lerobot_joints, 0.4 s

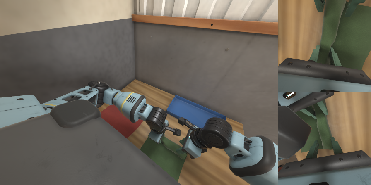R joints 85 25 -80 110 73 -84 -8, 393 -22 68, -7 23 -97, 100 -1 -7, 41. L joints 83 35 -88 120 55 -77 -6, 393 77 26, 15 -19 -97, -99 0 -16, 32. Torso joints 449. Base. Camera 154 49 568, 58 44 -69, 60 -80 0
{"right_j1.pos": 84.9, "right_j2.pos": 25.3, "right_j3.pos": -80.0, "right_j4.pos": 109.7, "right_j5.pos": 72.7, "right_j6.pos": -83.6, "right_j7.pos": -8.2, "right_grip.pos": 37, "left_j1.pos": 82.8, "left_j2.pos": 35.3, "left_j3.pos": -87.8, "left_j4.pos": 119.6, "left_j5.pos": 54.8, "left_j6.pos": -76.9, "left_j7.pos": -5.9, "left_grip.pos": 29, "t1.pos": 448.7, "forward.pos": 0.0, "left.pos": 0.0, "turn_left.pos": 0.0}

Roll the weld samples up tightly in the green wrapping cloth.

{"right_j1.pos": 85.4, "right_j2.pos": 12.0, "right_j3.pos": -77.4, "right_j4.pos": 78.8, "right_j5.pos": 95.1, "right_j6.pos": -95.2, "right_j7.pos": -21.7, "right_grip.pos": 37, "left_j1.pos": 77.3, "left_j2.pos": 36.6, "left_j3.pos": -95.2, "left_j4.pos": 130.7, "left_j5.pos": 19.2, "left_j6.pos": -81.0, "left_j7.pos": 5.3, "left_grip.pos": 19, "t1.pos": 448.6, "forward.pos": -0.1, "left.pos": -0.1, "turn_left.pos": 0.0}
